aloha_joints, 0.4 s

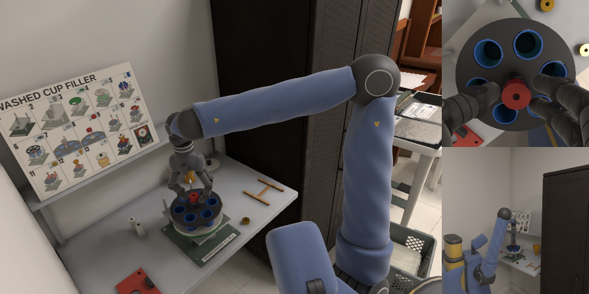R joints 170 14 -132 110 -48 67 -50, 546 -15 187, 0 -1 -100, -62 -79 1, 34, tips 0 -29 177, 15 28 178, -15 27 179. Torso joints 227. Base. Camera -143 290 838, 71 -45 -54, -58 -81 -10
[2.961, 0.238, -2.298, 1.916, -0.835, 1.165, -0.869, 0.22, 0.000, -0.029, 0.177, 0.015, 0.028, 0.178, -0.015, 0.027, 0.179, 0.227, 0.000, 0.000, 0.000]

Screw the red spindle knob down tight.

[2.963, 0.236, -2.299, 1.917, -0.826, 1.162, -1.644, 0.22, 0.000, -0.029, 0.177, 0.015, 0.027, 0.178, -0.015, 0.028, 0.179, 0.227, 0.000, 0.000, 0.000]
